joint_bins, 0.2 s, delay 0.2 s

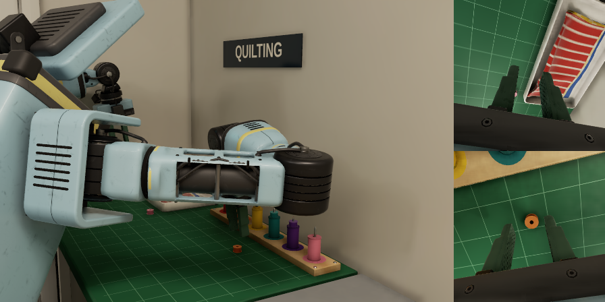R joints 114 72 -76 126 81 -95 89, 444 -351 56, 11 -9 -99, -60 -80 0, 38. L joints 141 21 -94 61 -79 89 -82, 672 149 196, 15 -9 -98, 83 -53 17, 28. Torso joints 281. Base. Camera -527 -767 418, 90 41 -17, 42 -91 0

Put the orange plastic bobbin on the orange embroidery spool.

123 128 127 128 123 132 129 87 128 128 128 128 128 128 128 64 128 128 128 128
